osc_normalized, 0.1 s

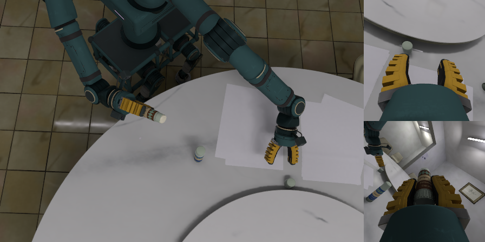R 390 487 252, -27 90 34, 49 -18 85, 25. L 133 877 85, 59 53 -61, 73 -67 12, 56. Camera 595 819 1277, -25 -22 -95, -73 68 3

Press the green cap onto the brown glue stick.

[0.000, 0.000, 0.000, 0.000, 0.000, 0.000, 0.86, -0.041, 0.065, -0.043, 0.057, 0.023, 0.008, -0.26]
